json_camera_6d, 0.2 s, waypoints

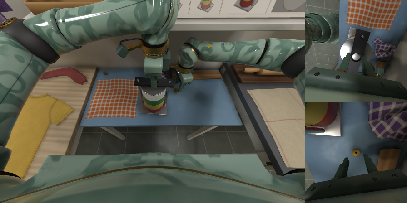R 142 -88 561, 0 48 88, -22 -86 46, 45. L 7 -78 381, 2 48 88, 8 -88 47, 33. Base. Camera 505, 0 -48 -88
{"right": {"position": [0.142, -0.088, 0.561], "rotation": [-0.974, 0.199, -0.103, -0.225, -0.856, 0.465], "gripper": 0.045}, "left": {"position": [0.007, -0.078, 0.381], "rotation": [-0.997, -0.059, 0.050, 0.076, -0.877, 0.474], "gripper": 0.033}, "base": [0.000, 0.000, 0.000]}

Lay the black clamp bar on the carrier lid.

{"right": {"position": [0.142, -0.088, 0.561], "rotation": [-0.974, 0.199, -0.103, -0.225, -0.857, 0.465], "gripper": 0.045}, "left": {"position": [0.007, -0.077, 0.383], "rotation": [-0.997, -0.059, 0.050, 0.076, -0.878, 0.473], "gripper": 0.026}, "base": [0.000, 0.000, 0.001]}
